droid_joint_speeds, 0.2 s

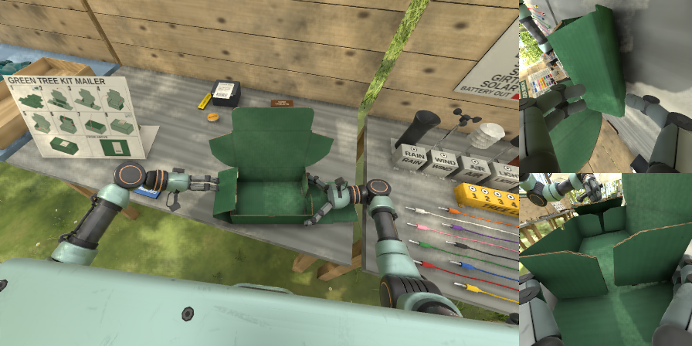R joints 13 11 67 88 -98 -4, 454 -97 34, -9 98 -19, 99 7 -14, 126, tips 0 -93 133, 12 98 131, -12 97 132. L joints -10 36 111 86 -68 -91, 432 191 86, 28 -79 -54, 24 60 -76, 50, tips 0 34 131, 12 -33 132, -12 -33 132. Torso joints 711. Base. Head 7 56. Camera 123 10 660, 55 7 -83, 12 -99 0

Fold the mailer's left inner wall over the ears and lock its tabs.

[0.00, 0.00, 0.00, 0.00, 0.00, 0.00, 0.00, 0.000, 0.000, 0.000, 0.000, 0.000, 0.000, 0.000, 0.000, 0.000, -0.03, -0.42, -0.11, -0.29, -0.04, -0.14, 0.60, 0.000, 0.000, 0.000, 0.000, 0.000, 0.000, 0.000, 0.000, 0.000, 0.001, 0.000, 0.000, 0.00, 0.00, 0.00]
